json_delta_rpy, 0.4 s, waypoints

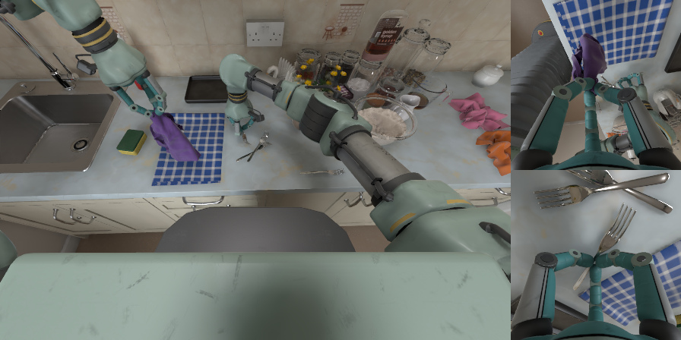R 581 56 939, 0 0 -100, -38 93 1, 4, tips 0 -12 132, 8 3 131, -8 4 131. L 455 241 1159, 0 -21 -98, 94 33 -7, 2, tips 0 3 145, 11 -4 148, 0 -12 142. Base. Head 0 60. Camera 94 3 1485, 50 0 -87, 0 -100 0

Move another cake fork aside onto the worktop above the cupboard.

{"right": {"position": {"x": -28.5, "y": -46.0, "z": 9.7}, "rotation": {"roll": 0.0, "pitch": 0.0, "yaw": 10.7}, "grip": 0.00, "thumb": {"thumb_x": 0.0, "thumb_y": 3.8, "thumb_z": -2.4}, "index": {"index_x": -5.0, "index_y": -1.0, "index_z": -2.0}, "middle": {"middle_x": 4.0, "middle_y": -2.0, "middle_z": -2.0}}, "left": {"position": {"x": 0.0, "y": -0.8, "z": 0.2}, "grip": 0.31, "thumb": {"thumb_x": 0.0, "thumb_y": -31.5, "thumb_z": -25.3}, "index": {"index_x": -42.4, "index_y": 22.0, "index_z": -42.7}, "middle": {"middle_x": 24.5, "middle_y": 25.5, "middle_z": -28.3}}, "base": {"forward": -0.1, "left": 0.0, "turn_left": 0.0}}
